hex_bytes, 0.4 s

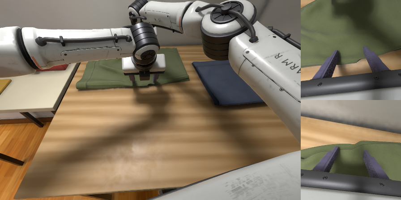R -44 361 633, -4 86 50, 100 0 8, 76. L -26 361 416, -4 86 50, 100 0 8, 76. Base. Head -16 50. Camera 1161, 0 76 64, 100 0 0

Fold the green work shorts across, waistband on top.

8088017FD80780A7FF79880080080080380480075F800800800800800
